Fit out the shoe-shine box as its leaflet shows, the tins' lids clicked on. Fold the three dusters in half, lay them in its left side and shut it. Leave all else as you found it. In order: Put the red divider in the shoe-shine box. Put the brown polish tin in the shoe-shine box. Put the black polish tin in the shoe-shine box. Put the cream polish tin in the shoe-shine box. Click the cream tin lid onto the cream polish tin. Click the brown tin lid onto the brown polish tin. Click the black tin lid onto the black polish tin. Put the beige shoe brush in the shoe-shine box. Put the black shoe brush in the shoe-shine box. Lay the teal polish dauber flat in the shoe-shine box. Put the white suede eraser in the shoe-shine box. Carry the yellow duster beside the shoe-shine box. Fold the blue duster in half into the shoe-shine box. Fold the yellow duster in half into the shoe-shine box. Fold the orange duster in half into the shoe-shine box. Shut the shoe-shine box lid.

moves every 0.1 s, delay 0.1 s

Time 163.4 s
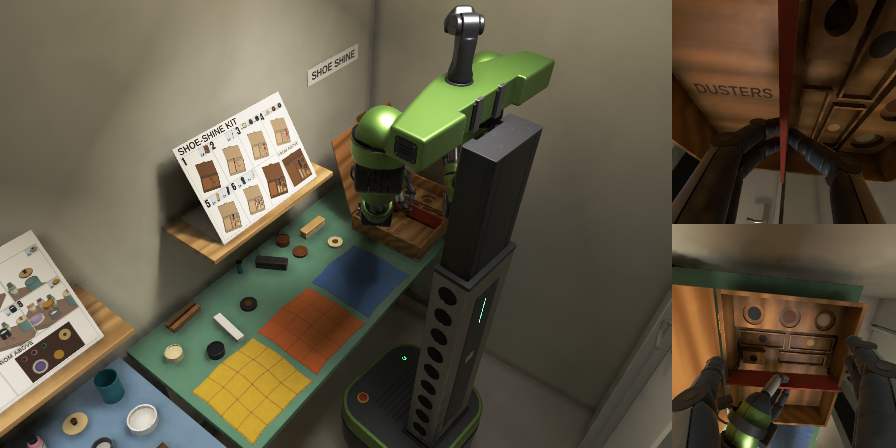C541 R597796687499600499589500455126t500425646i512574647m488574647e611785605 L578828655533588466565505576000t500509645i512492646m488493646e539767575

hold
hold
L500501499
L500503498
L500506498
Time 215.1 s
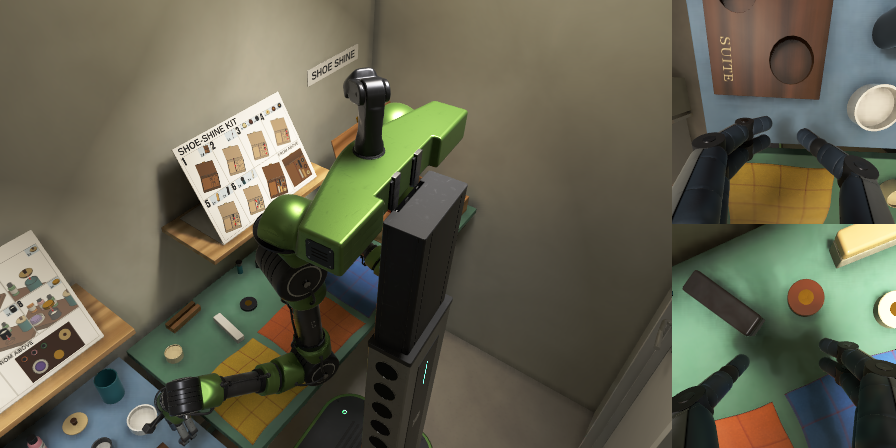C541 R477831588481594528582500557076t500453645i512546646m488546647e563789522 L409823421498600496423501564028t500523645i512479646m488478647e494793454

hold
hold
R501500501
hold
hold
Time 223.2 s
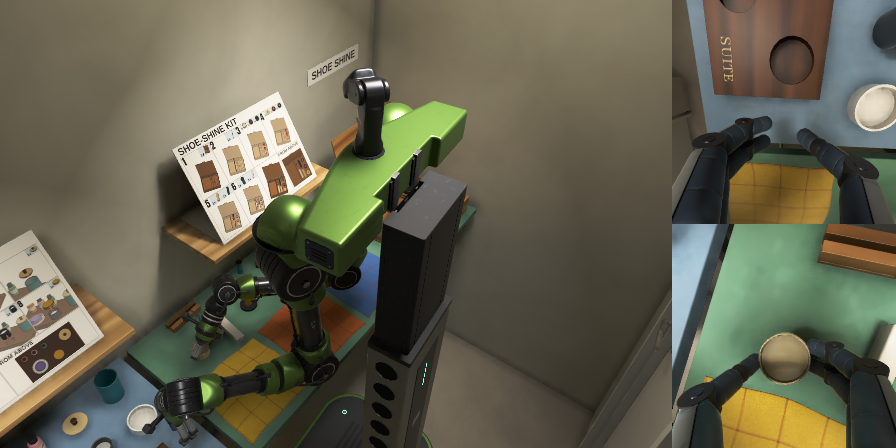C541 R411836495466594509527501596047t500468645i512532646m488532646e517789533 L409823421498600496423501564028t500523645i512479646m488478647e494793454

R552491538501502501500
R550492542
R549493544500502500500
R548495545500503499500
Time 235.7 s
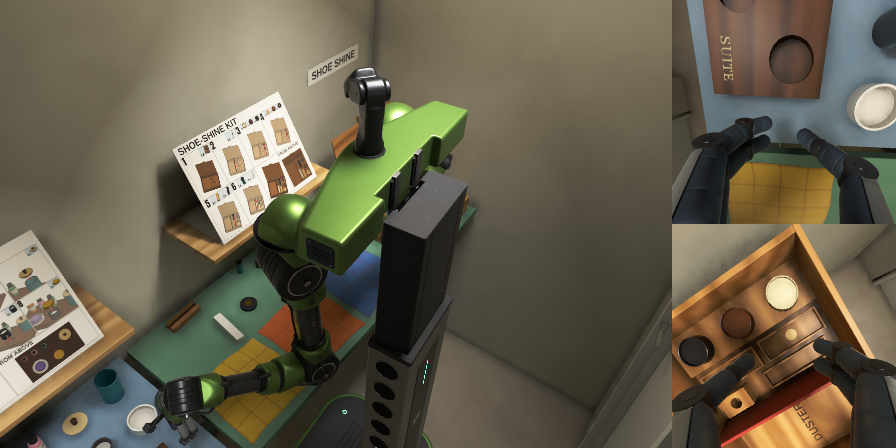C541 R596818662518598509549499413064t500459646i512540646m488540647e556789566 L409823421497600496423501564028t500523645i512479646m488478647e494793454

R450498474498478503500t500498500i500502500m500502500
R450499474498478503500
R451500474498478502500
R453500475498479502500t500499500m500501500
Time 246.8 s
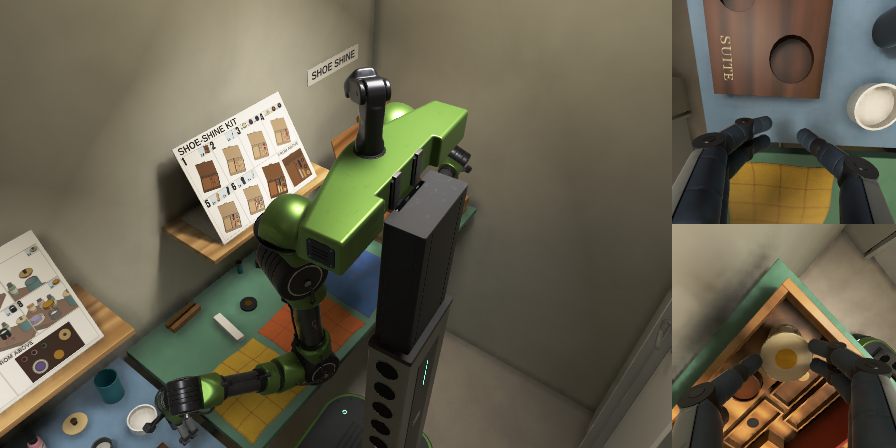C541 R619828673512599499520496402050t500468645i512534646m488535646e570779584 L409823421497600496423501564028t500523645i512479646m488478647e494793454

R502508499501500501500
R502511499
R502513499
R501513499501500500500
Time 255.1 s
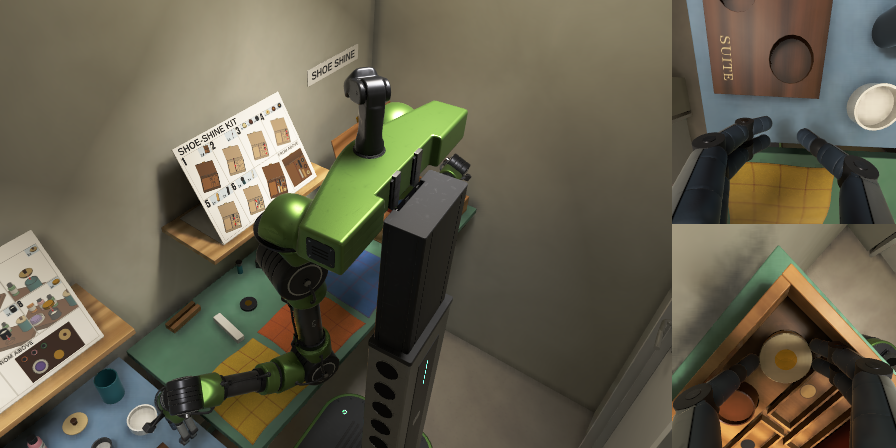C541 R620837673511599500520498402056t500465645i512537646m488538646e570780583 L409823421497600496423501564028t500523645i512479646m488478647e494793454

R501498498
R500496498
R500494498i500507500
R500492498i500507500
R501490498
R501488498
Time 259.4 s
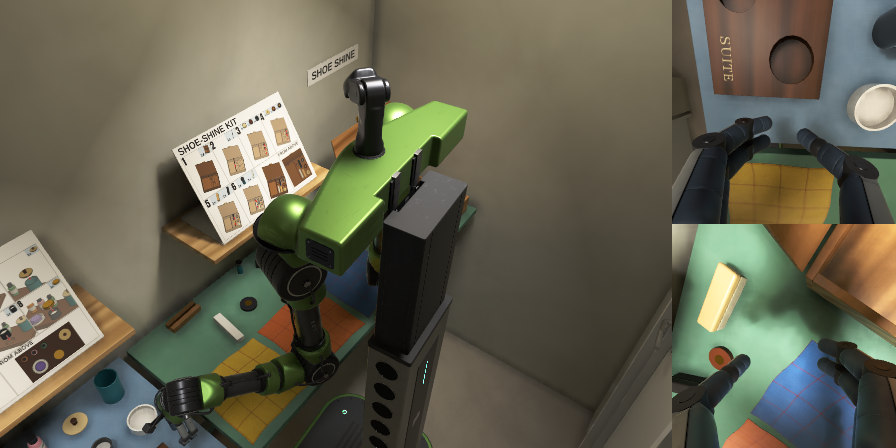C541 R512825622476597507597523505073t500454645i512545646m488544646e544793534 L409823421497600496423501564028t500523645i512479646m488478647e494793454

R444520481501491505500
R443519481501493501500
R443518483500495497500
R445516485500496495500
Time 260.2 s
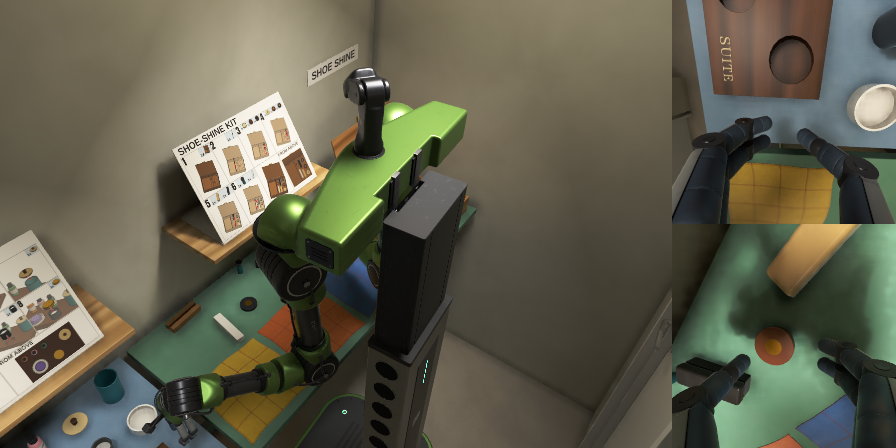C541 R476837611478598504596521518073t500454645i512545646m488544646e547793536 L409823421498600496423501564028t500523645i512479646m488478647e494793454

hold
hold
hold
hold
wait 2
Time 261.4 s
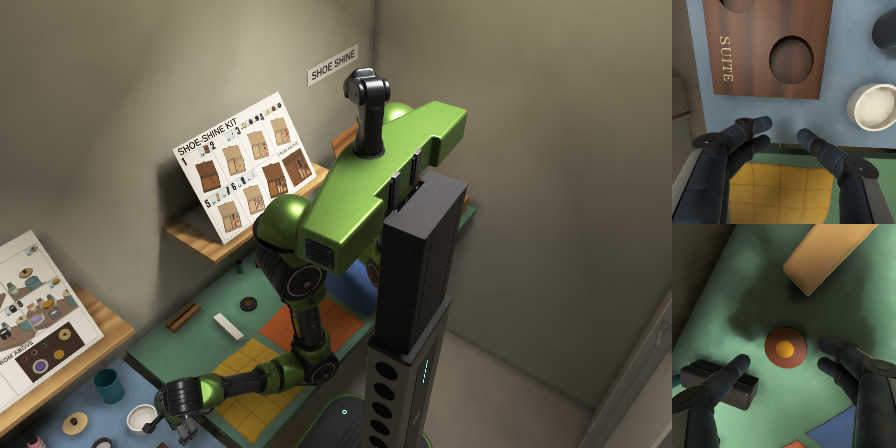C541 R475837611479598504596520518073t500454645i512545646m488544646e546793537 L409823421498600496423501564028t500523645i512479646m488478647e494793454

R496507499501500491500
R496510499500500489500i500499500m500499500
R496512499500500488500t500504500i500496500m500496500
R497513499500500488500t500502500i500497500m500498500
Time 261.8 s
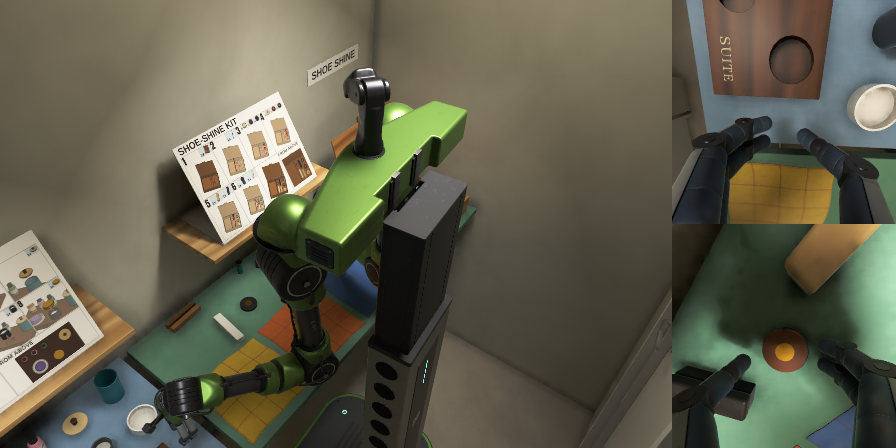C541 R474841611492600505598507518069t500456645i512543646m488542646e545794540 L409823421498600496423501564028t500523645i512479646m488478647e494793454

R499511499501500491500t500505500i500496500m500496500
R500507500t500501500i500500501m500500501
R501504500500500498500t500499500i500501500
Rt500498500i500501500m500501500
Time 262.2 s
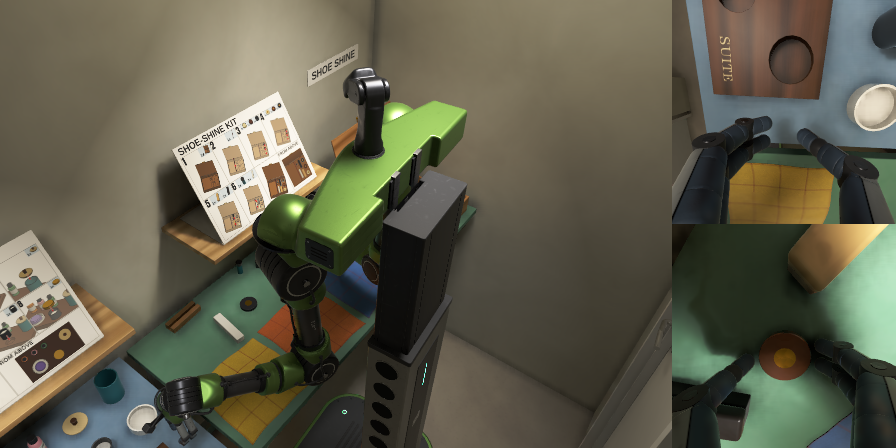C541 R474844611499600506598500518067t500458645i512542647m488541647e544794542 L409823421498600496423501564028t500523645i512479646m488478647e494793454

Rt500499500
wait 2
Rt500504500i500496500m500496500
Rt500505500i500495500m500495501
Rt500505500i500495500
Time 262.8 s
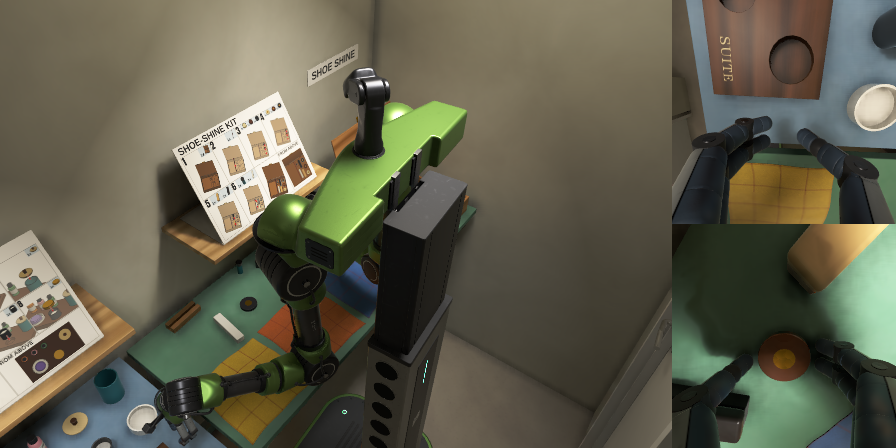C541 R474844611499600505598500518065t500459645i512540647m488541646e543794542 L409823421498600496423501564028t500523645i512479646m488478647e494793454

Rt500505500i500495500m500495500
Rt500505500i500495500m500495500
Rt500505500i500495500
R500500499t500501500i500499500m500495500
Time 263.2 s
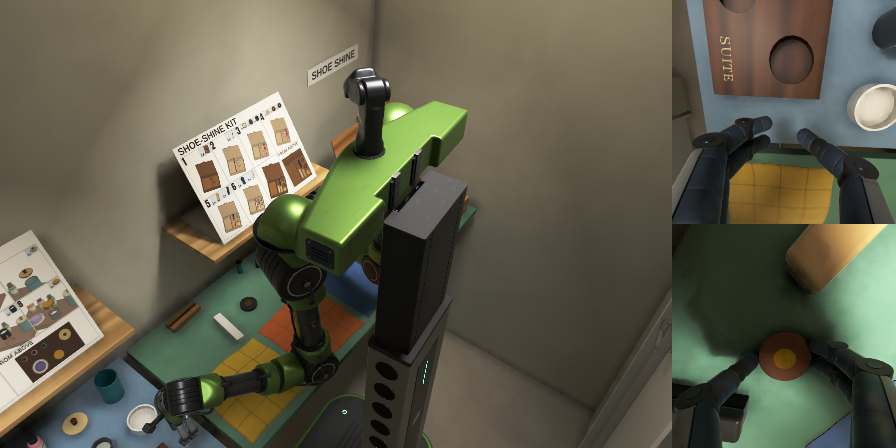C541 R474844611500600505598500518056t500464646i512535647m488540647e543794542 L409823421497600496423501564028t500523645i512479646m488478647e494793454

hold
Rt500499500
Rm500495500
hold
Rm500495500
Rm500495500
Rm500495500
Rm500495500
Rm500495500
Rm500495500
Rm500495500
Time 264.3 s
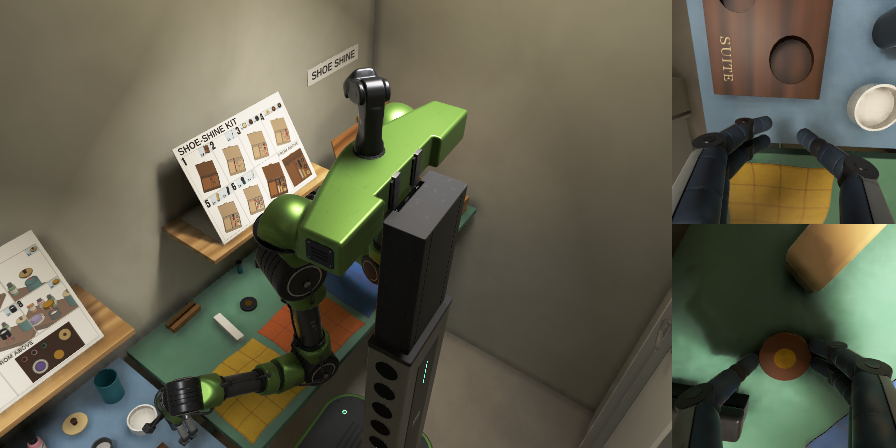C541 R474844611500600505598500518055t500464646i512536647m488535647e543794542 L409823421497600496423501564028t500523645i512479646m488478647e494793454

Rm500495500
Rm500495500
hold
Rm500495500
hold
Rt500504499i500497499m500496499
Rt500513497i500490498m500490498
Rt500521495i500484497m500484497
Rt500522494i500483496m500482496
Ri500481496m500481496
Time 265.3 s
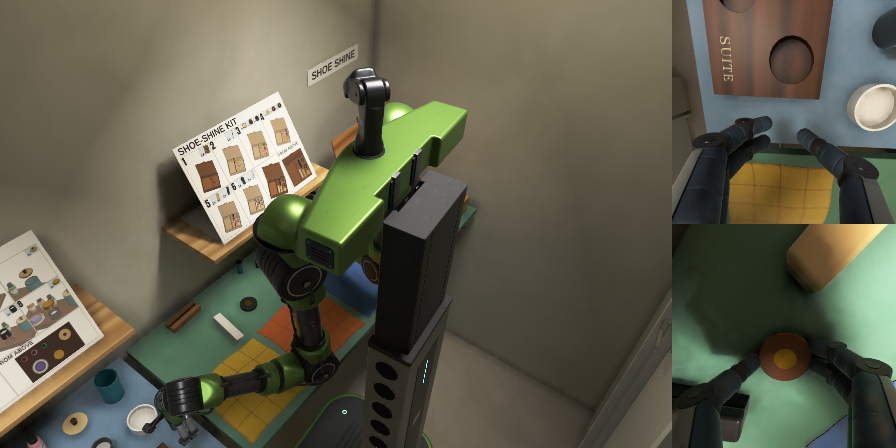C541 R474844611499600505598500518050t500467645i512534646m488534646e543794542 L409823421498600496423501564028t500523645i512479646m488478647e494793454

hold
hold
R502494500500500504500
R503487500500500508500
R508484501500500513500
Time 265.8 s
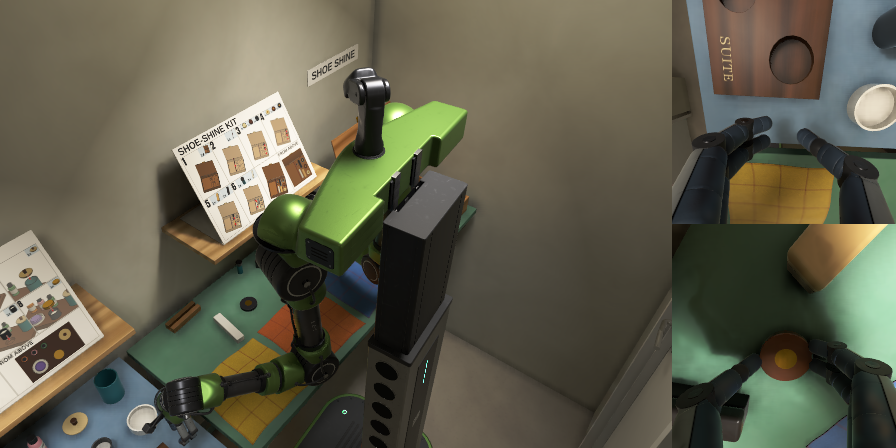C541 R474843611497600505598502518050t500467644i512534646m488534646e544794541 L409823421498600496423501564028t500523645i512479646m488478647e494793454

R515484502500500517500
R528482505500501516500
R540479508500503514500
R549478511500503510500
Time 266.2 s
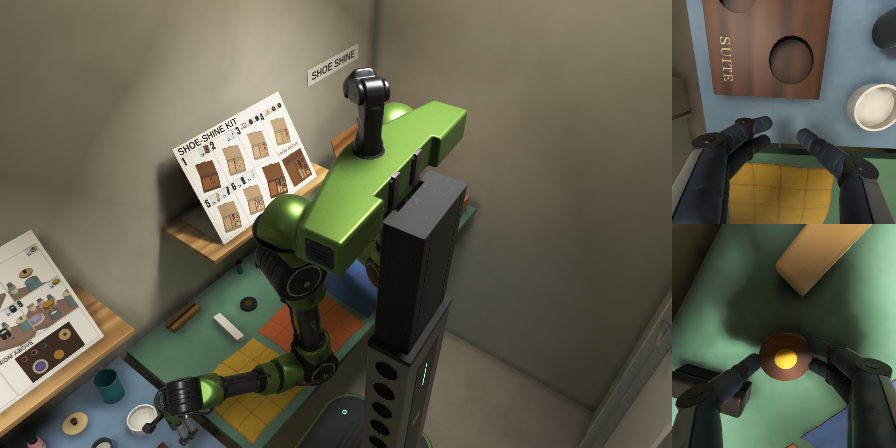C541 R481836612478597505596521517050t500467644i512534646m488534646e547793535 L409823421497600496423501564028t500523645i512479646m488478647e494793454

R554479513500504507500
R556480514500504504500
R556480515500505501500
R556480516499507498500
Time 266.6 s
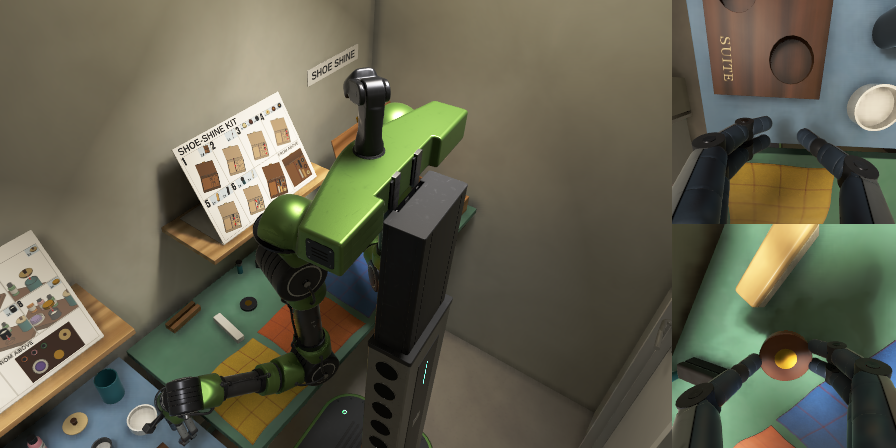C541 R499829617471596506595528512050t500467644i512534646m488534646e545793532 L409823421498600496423501564028t500523645i512479646m488478647e494793454

R555479516499508495500
R555479517499510492500
R554480518499511491500
R554481520498512490500
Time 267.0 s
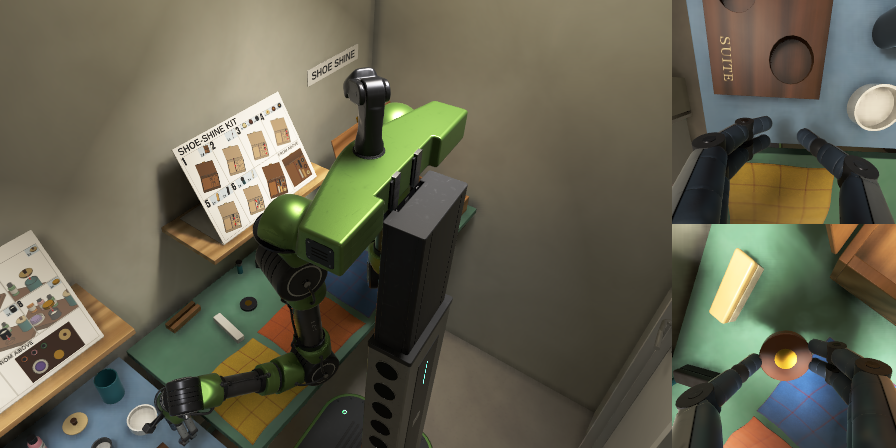C541 R515823622476597508597524503050t500467644i512534646m488534646e543793535 L409823421497600496423501564028t500523645i512479646m488478647e494793454

R555484522498513490500
R554487524498514490500
R554492527498515490500
R553495530498516492500
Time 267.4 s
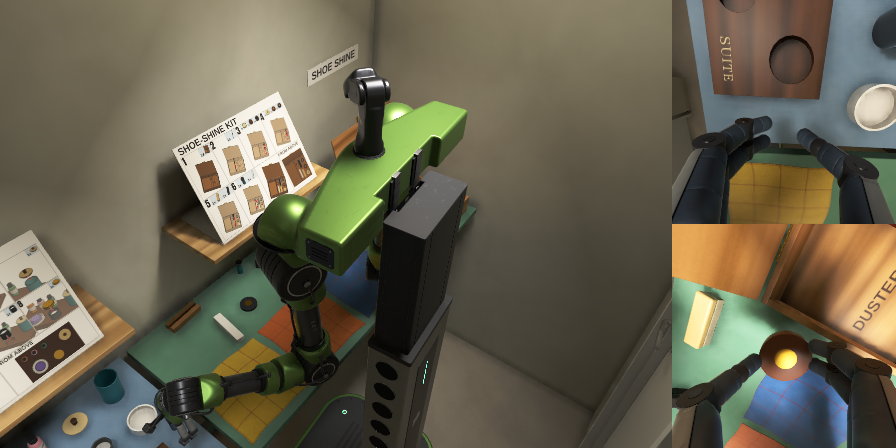C541 R534818630488599509598513488050t500467644i512534646m488534646e544794544 L409823421498600496423501564028t500523645i512479646m488478647e494793454

R552498532498517494500
R551499533499519496500
R550500533499520496500
R550500533499520496500
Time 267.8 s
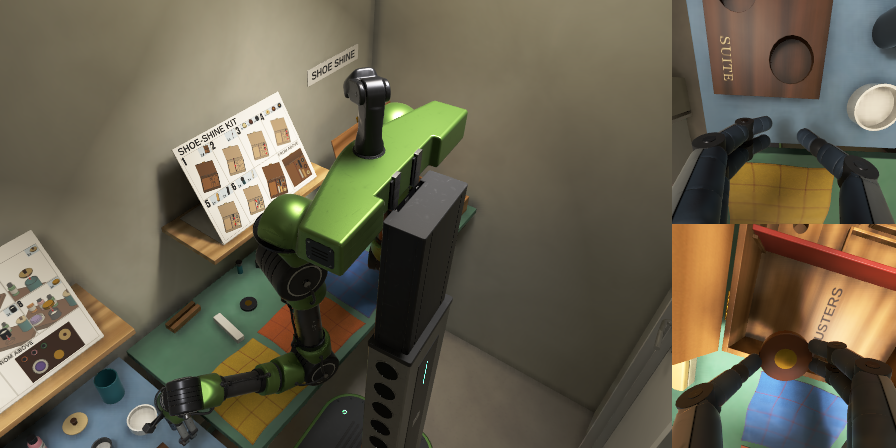C541 R551818641496600508595507468050t500467644i512534646m488534646e548793555 L409823421497600496423501564028t500523645i512479646m488478647e494793454

R549500534499520496500
R549501536499519497500
R548501537499518497500
R546502539499516497500
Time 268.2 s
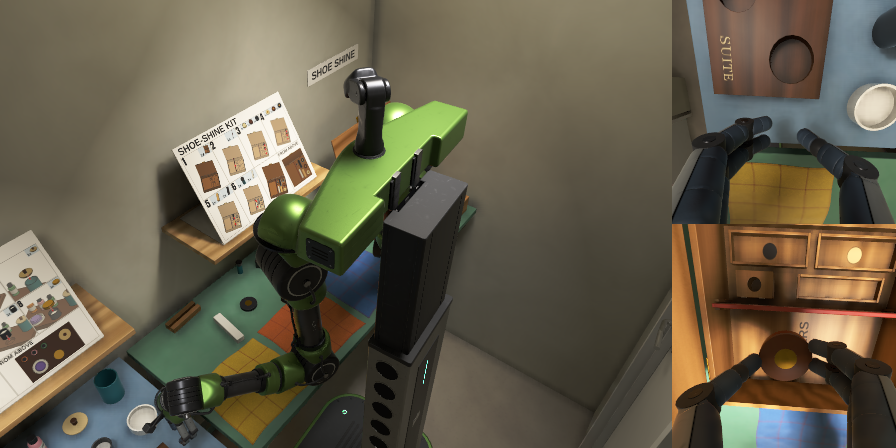C541 R568818654501600506585503447050t500467644i512534646m488534646e554790566 L409823421497600496423501564028t500523645i512479646m488478647e494793454

R544502540499515497500
R543506541499513499500
R542509541498512500500
R538513539498510500500
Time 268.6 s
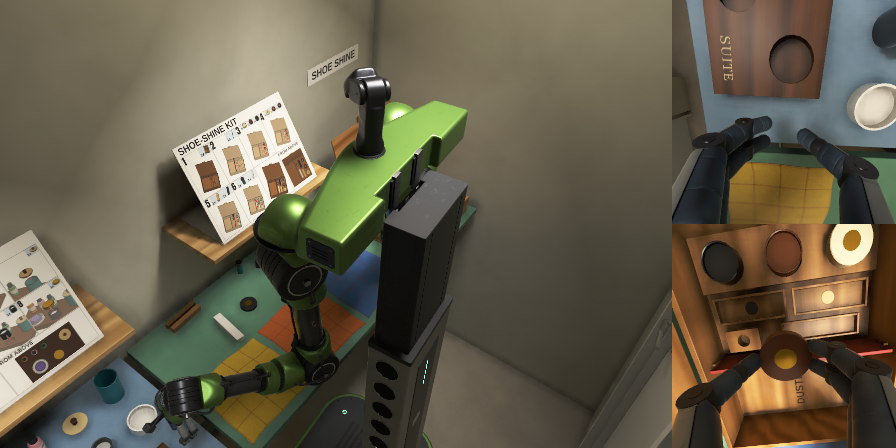C541 R583820668504600504574500433050t500467644i512534646m488534646e561784579 L409823421497600496423501564028t500523645i512479646m488478647e494793454

R534514535499508500500
R526514528500505500500
R519511520500503500500
R511506511
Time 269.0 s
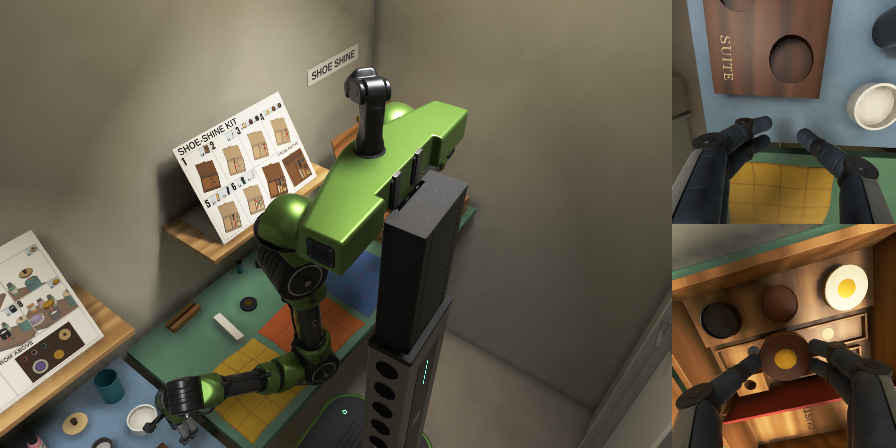C541 R594825680503600501568499427050t500467644i512534646m488534646e567777589 L409823421497600496423501564028t500523645i512479646m488478647e494793454

R505502504
hold
hold
hold
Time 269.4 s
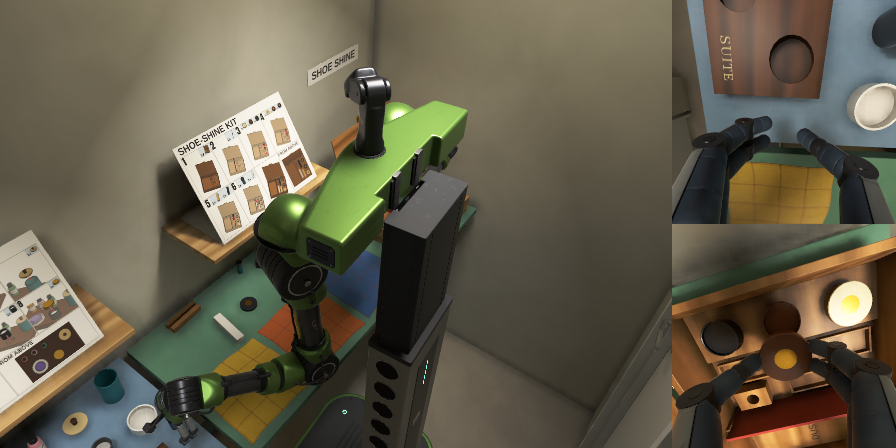C541 R596826682503600501568498426050t500467644i512534646m488534646e568776591 L409823421497600496423501564028t500523645i512479646m488478647e494793454

hold
hold
R499498499
hold
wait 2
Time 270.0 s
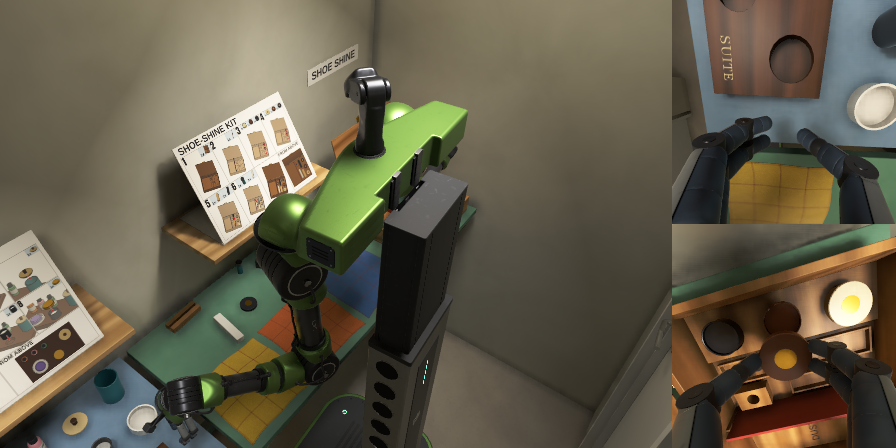C541 R596826682504600501568498426050t500467644i512534646m488534646e568776591 L409823421497600496423501564028t500523645i512479646m488478647e494793454

R502500501
R505502503
R509503507
R511505509
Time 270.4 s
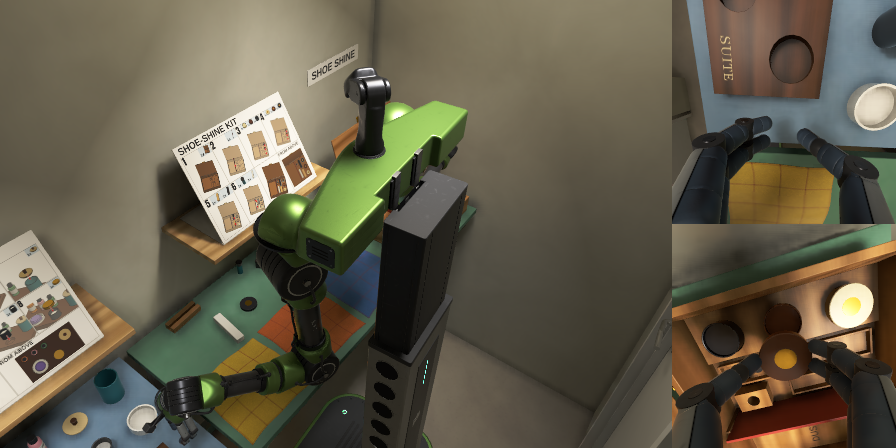C541 R597827683503600501568498426050t500467644i512534646m488534646e569775592 L409823421497600496423501564028t500523645i512479646m488478647e494793454

R512508509
R511510508500500499500
R508513506
R505514504
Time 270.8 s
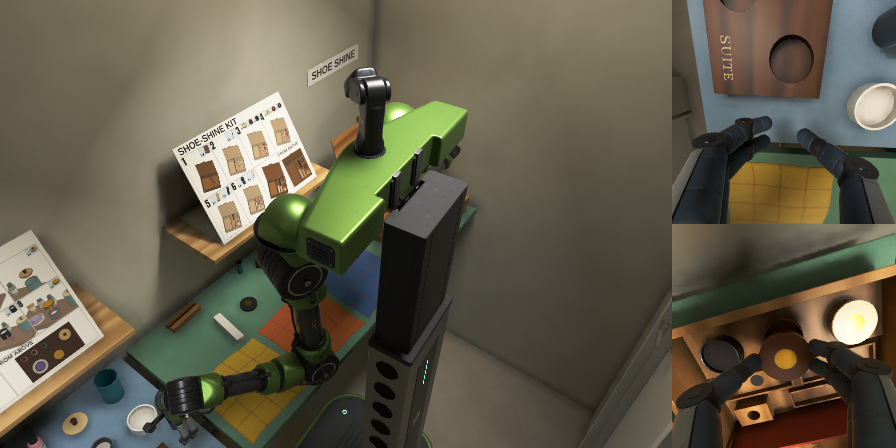C541 R601830686504600500568498426050t500467644i512534646m488534646e571771596 L409823421497600496423501564028t500523645i512479646m488478647e494793454

R502513502
R501510500
hold
hold
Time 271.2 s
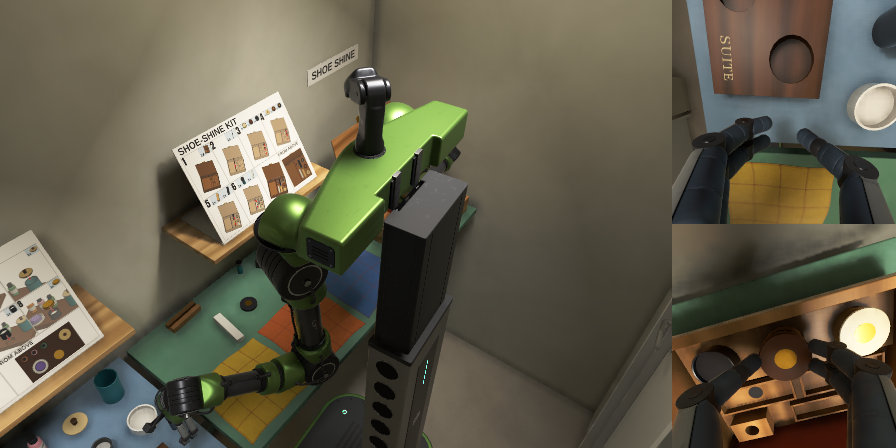C541 R601834687504600500568497426050t500467644i512534646m488534646e572770597 L409823421497600496423501564028t500523645i512479646m488478647e494793454

hold
R501500499
R501501499
R501502499
R501503499
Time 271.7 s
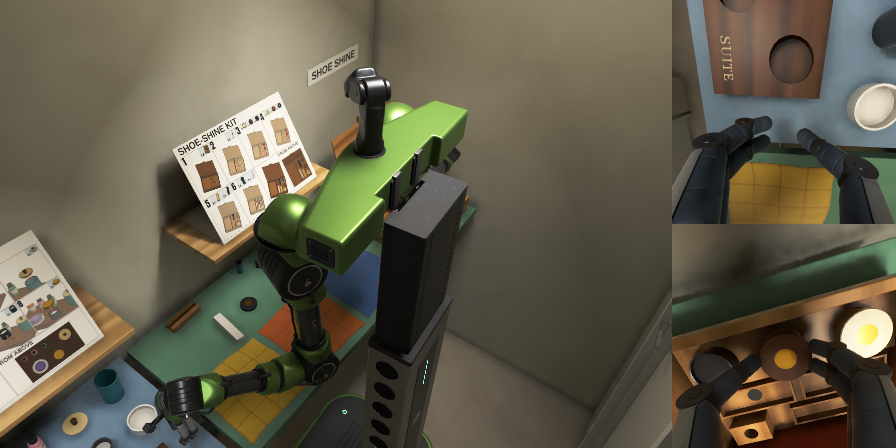C541 R601835687504600501568498426050t500467644i512534646m488534646e572770597 L409823421497600496423501564028t500523645i512479646m488478647e494793454

hold
R500502499
hold
hold
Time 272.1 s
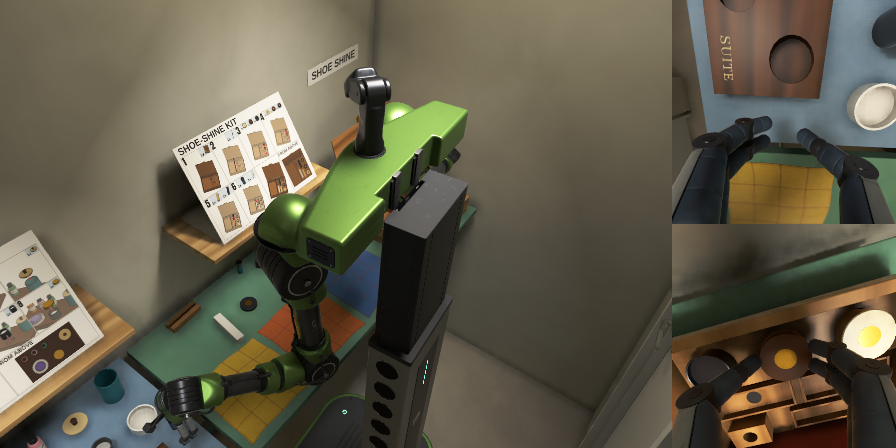C541 R602836687504600501568498426050t500467644i512534646m488534646e572770597 L409823421497600496423501564028t500523645i512479646m488478647e494793454

R500499499
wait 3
R499499498
R499500498
R499501498
R500502499
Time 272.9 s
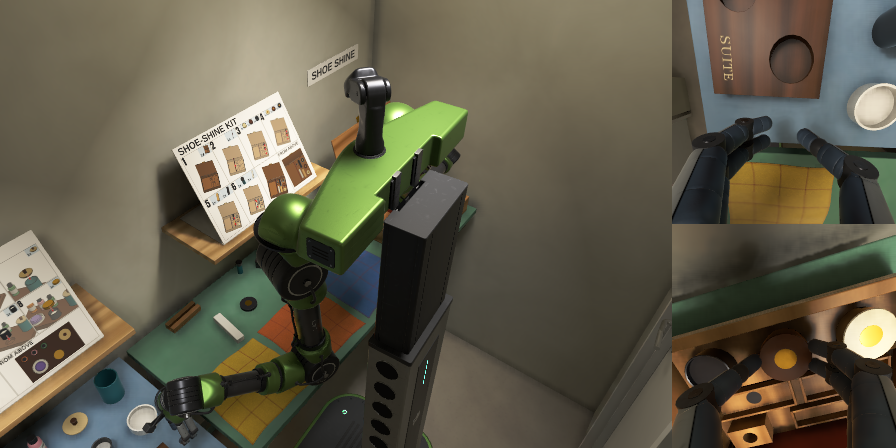C541 R601836687504600501568498426050t500467644i512534646m488534646e572770597 L409823421497600496423501564028t500523645i512479646m488478647e494793454

R500502499
R500503499
R500504498
R500505498
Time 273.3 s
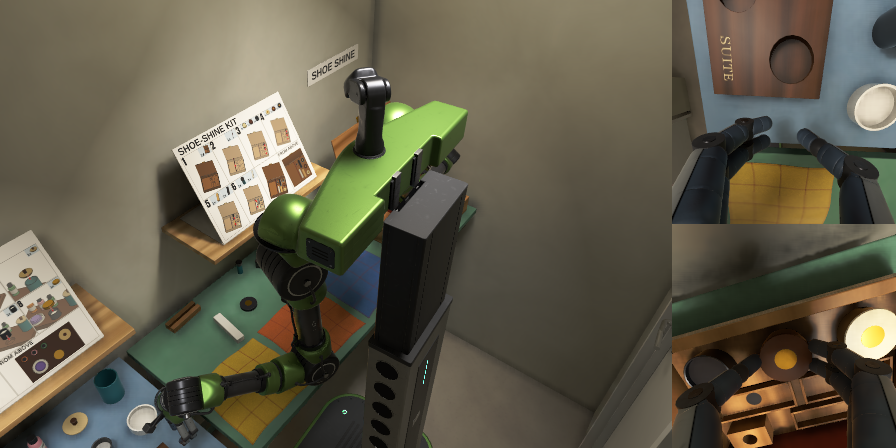C541 R601837687504600501568498426050t500467644i512534646m488534646e572770597 L409823421497600496423501564028t500523645i512479646m488478647e494793454

R500507498
hold
R500508498
hold
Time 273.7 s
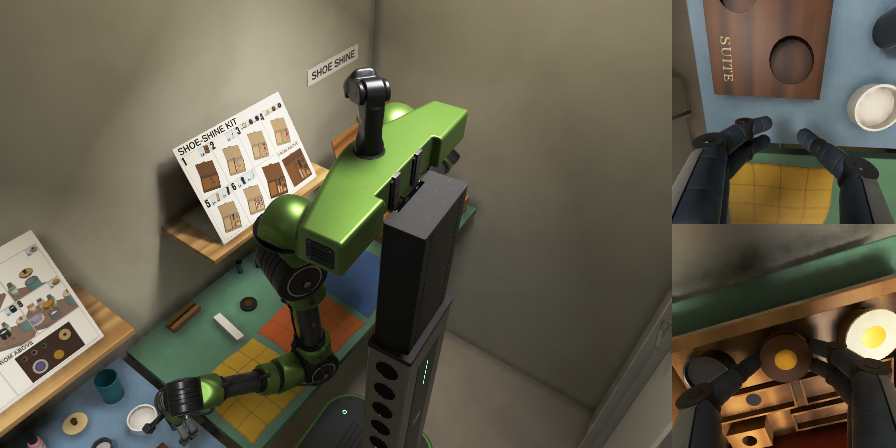C541 R601837687505600501568498426049t500467644i512534646m488534646e572770597 L409823421497600496423501564028t500523645i512479646m488478647e494793454

Rt500519496i500481496
hold
hold
R499507498
R499509498
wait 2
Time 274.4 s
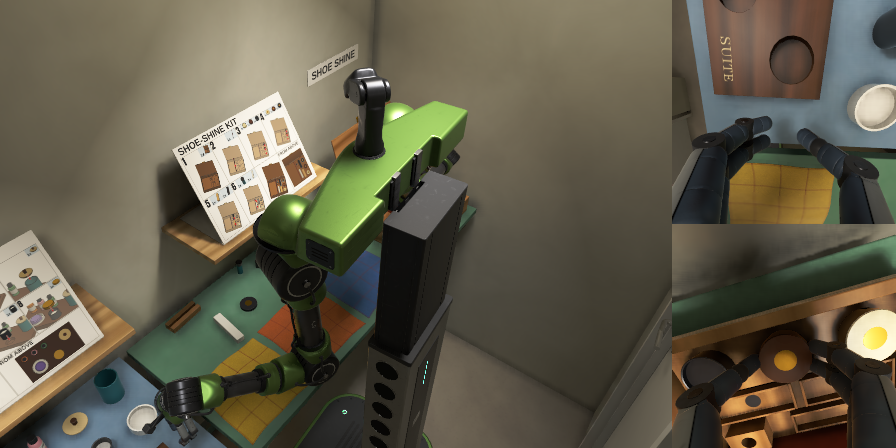C541 R601838687505600501568498427049t500467645i512534646m488533646e572770598 L409823421497600496423501564028t500523645i512479646m488478647e494793454

R500505499
R500502499
R500499499
R500496498
R500493498
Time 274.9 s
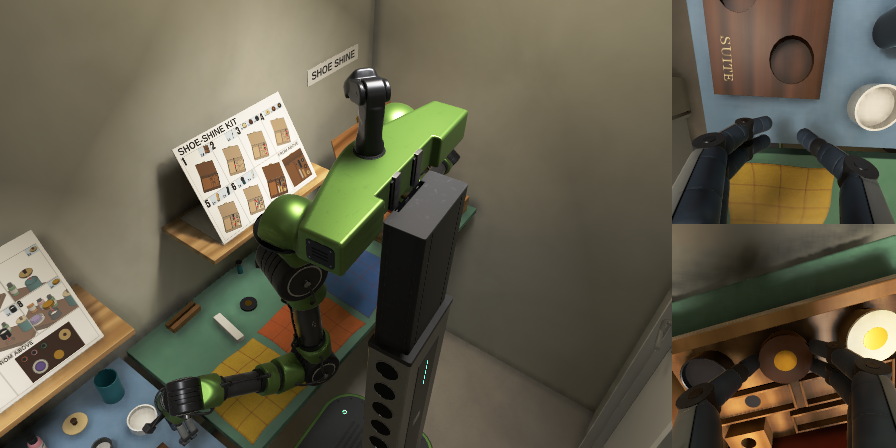C541 R601838687505600501568497427049t500467645i512533646m488533646e572770597 L409823421497600496423501564028t500523645i512479646m488478647e494793454

R500490498
R500489499
R500489499
R500492499
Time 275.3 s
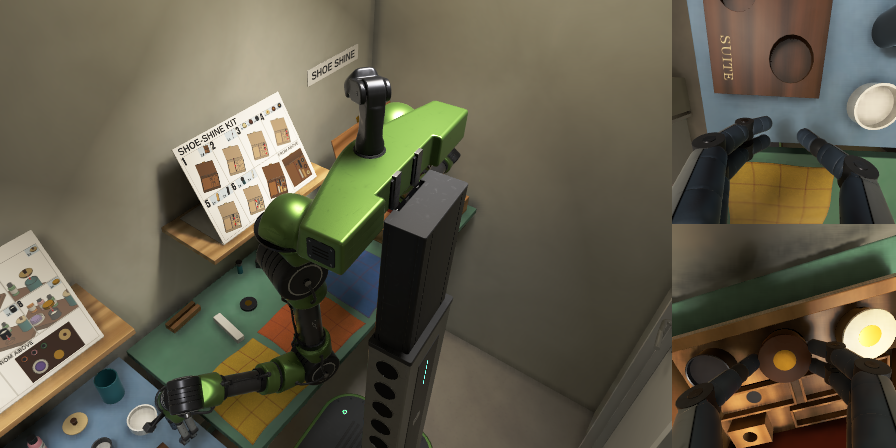C541 R601835687504600501568498426049t500466645i512533646m488532646e572770597 L409823421497600496423501564028t500523645i512479646m488478647e494793454

R500494499
hold
hold
hold
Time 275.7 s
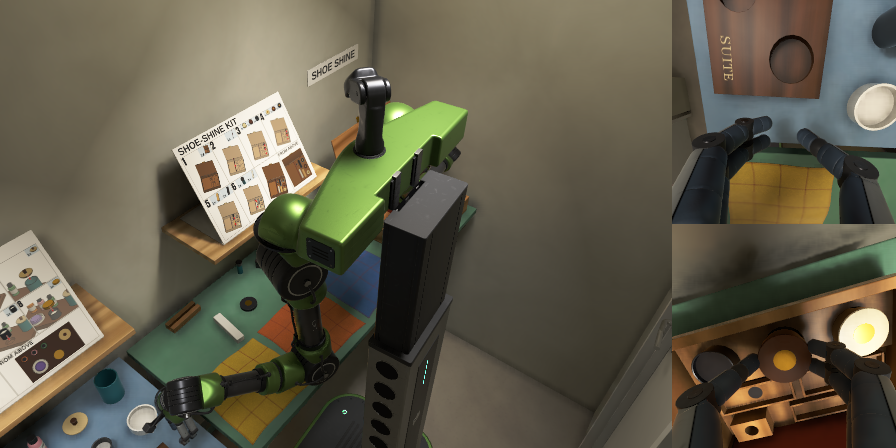C541 R601833687504600501568498426049t500466645i512533646m488532646e572770597 L409823421497600496423501564028t500523645i512479646m488478647e494793454

hold
R501498499
R501500499
R501502499
R500504499
R500505499
R500505498
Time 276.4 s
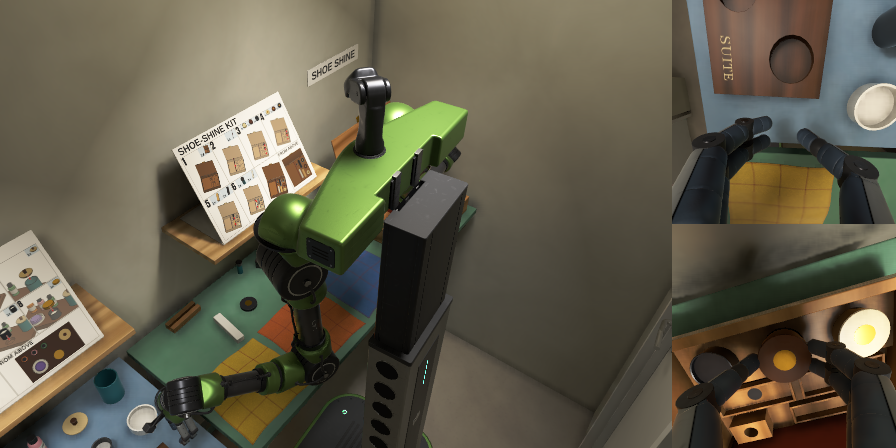C541 R602835687504600501568498426049t500466645i512533646m488532646e572770597 L409823421497600496423501564028t500523645i512479646m488478647e494793454

R500506498
R500505498
R500504499
hold
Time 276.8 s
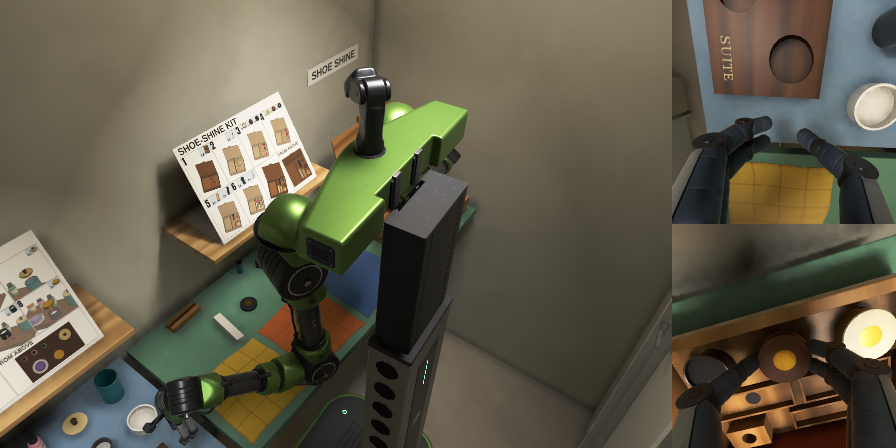C541 R602837687504600501568498426049t500466645i512533646m488532646e572770597 L409823421497600496423501564028t500523645i512479646m488478647e494793454

hold
hold
Rt500516497i500487498m500487497
Rt500505499i500495499m500495499
Rt500499500i500501500m500501500
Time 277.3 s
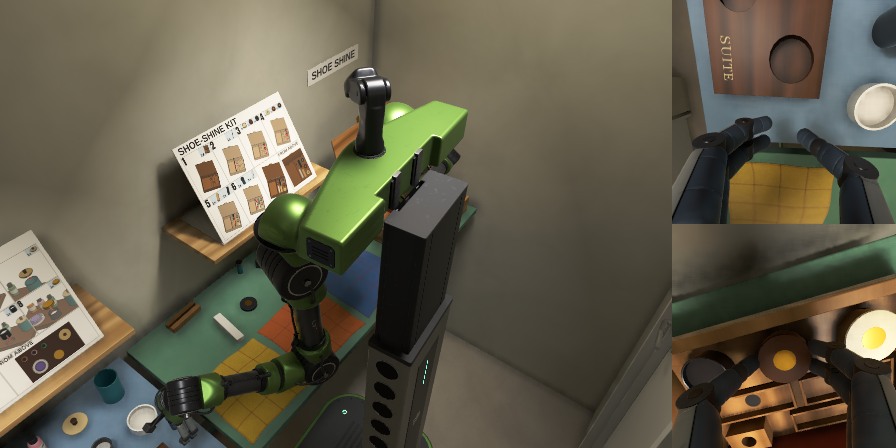C541 R602837687504600501568498426050t500466645i512533646m488533646e572770597 L409823421497600496423501564028t500523645i512479646m488478647e494793454

Rt500498500i500502500m500502500
Rt500497500i500503500m500503500
Rt500496500i500504500m500504500
Rt500494500i500506500m500507500
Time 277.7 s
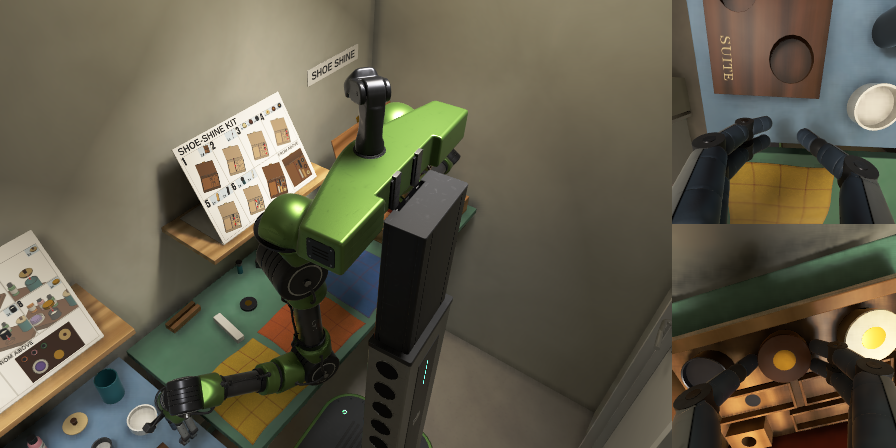C541 R602837687504600501568498426056t500463645i512536646m488535646e572770597 L409823421497600496423501564028t500523645i512479646m488478647e494793454

hold
hold
hold
hold
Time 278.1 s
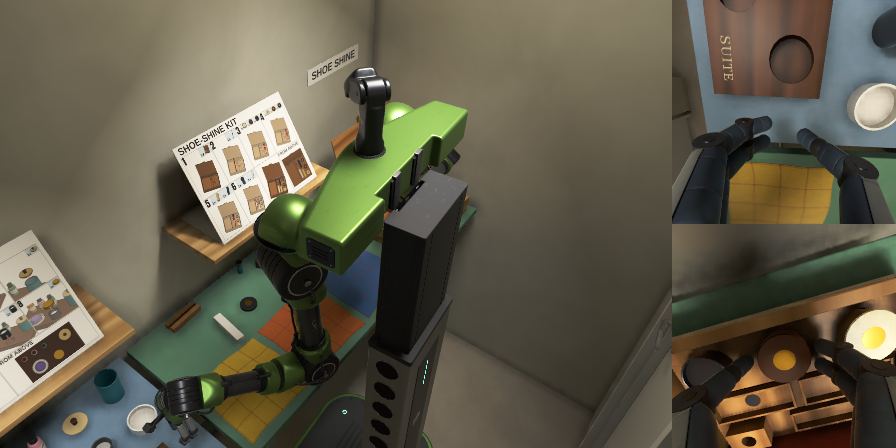C541 R602837687504600501568498426067t500458645i512541646m488541646e572770597 L409823421497600496423501564028t500523645i512479646m488478647e494793454

hold
R499488498
R497475496i500501500
R488462490
R477456482501499500500t500499500m500501500
R465462472502494499500
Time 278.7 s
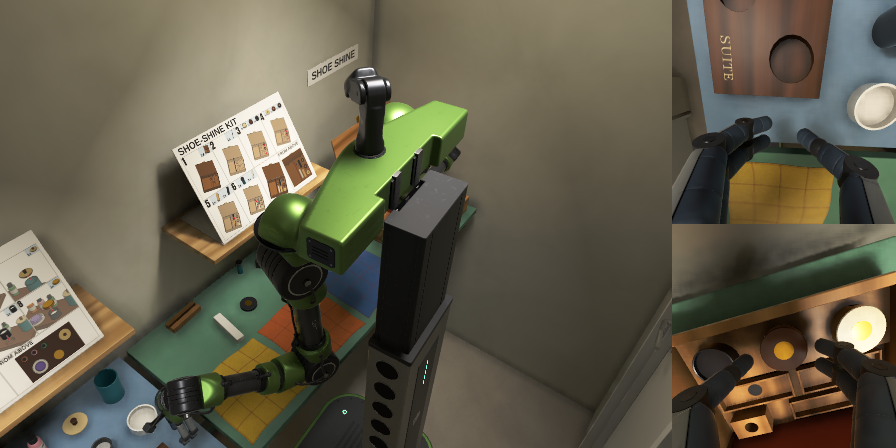C541 R600829685504600501568498426067t500458645i512541646m488542646e569774593 L409823421497600496423501564028t500523645i512479646m488478647e494793454

R458471464504489498500i500501500
R453482459505485497500
R451488457506483497500t500499500m500501500
R450492457505482497500
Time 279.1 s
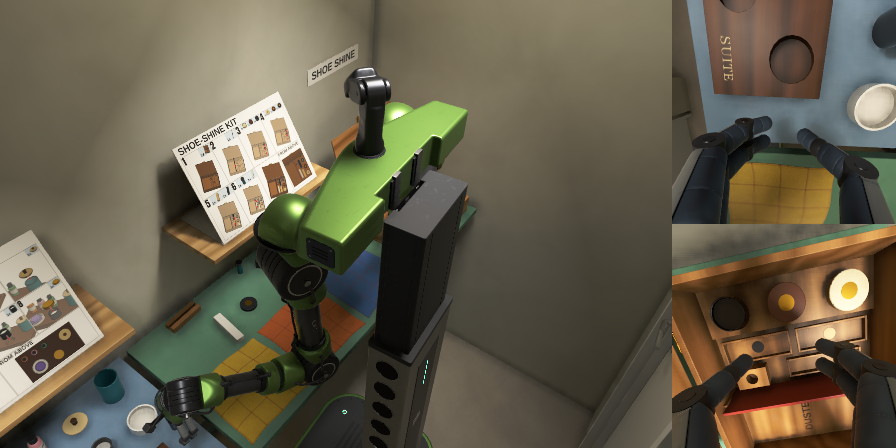C541 R586820674507600507576499435068t500457645i512542646m488542646e560784580 L409823421497600496423501564028t500523645i512479646m488478647e494793454

R450496456505482498500t500498500i500502500m500502500
R450498456504482499500m500501500
R450500456504482499500m500501500
R450499457503482499500
